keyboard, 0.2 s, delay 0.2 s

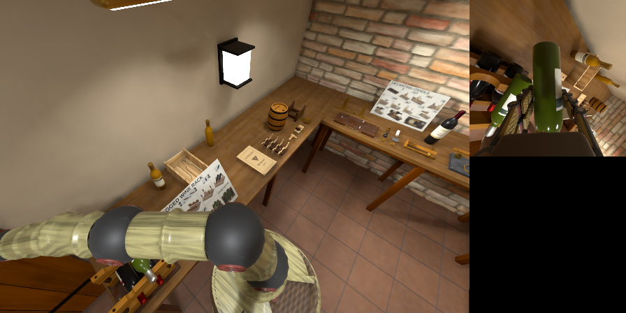R -502 764 274, 38 80 46, -4 -48 87, 57. Base. Camera 1864, 1 76 65, 100 -1 0

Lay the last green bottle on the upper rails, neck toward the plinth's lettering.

> d9 f2 s35 k1 e7 j9 x9
